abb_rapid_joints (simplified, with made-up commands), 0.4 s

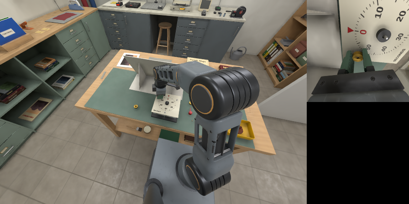R joints -34 21 105 0 54 107, 422 246 99, 0 0 -100, -95 -30 0, 25. Torso joints 474. Camera 9 184 630, 55 14 -83, 25 -97 0
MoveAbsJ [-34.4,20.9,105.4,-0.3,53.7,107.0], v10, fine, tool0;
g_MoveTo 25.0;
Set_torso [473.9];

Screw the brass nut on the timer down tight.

MoveAbsJ [-34.5,20.8,105.6,-0.6,53.4,145.2], v10, fine, tool0;
g_MoveTo 39.7;
